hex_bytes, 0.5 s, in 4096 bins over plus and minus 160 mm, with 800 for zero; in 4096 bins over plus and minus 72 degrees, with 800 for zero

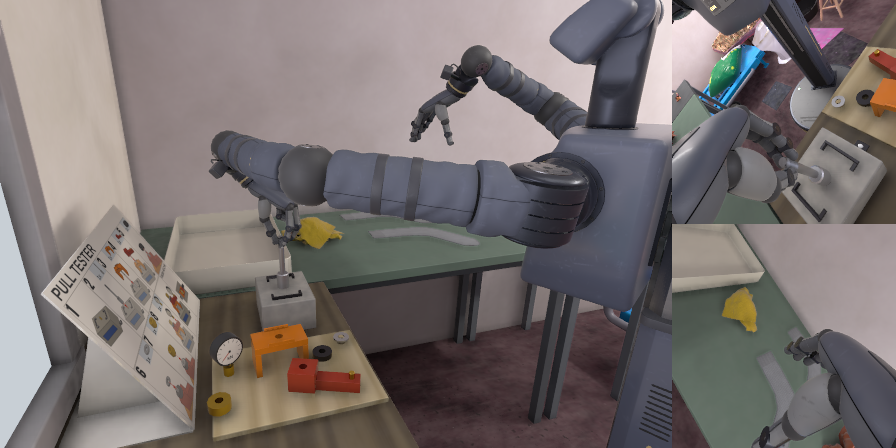R 260 139 1134, 0 100 0, -70 0 71, 96, tips 15 -12 123, 21 106 124, 4 106 125, -13 107 122, -28 104 102. L -126 314 833, 0 100 0, -99 0 16, 4, tips 14 -37 124, 24 -56 125, 7 -56 125, -10 -43 56, -22 -42 50. Base. Camera 505, 0 32 95, 100 1 0

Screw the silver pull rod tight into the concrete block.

80080080080080080000080080080080080080080080080080080080080080080080A7F78078018034CAEC280C84E8178047C880D8017C980E800800800800800800800800800
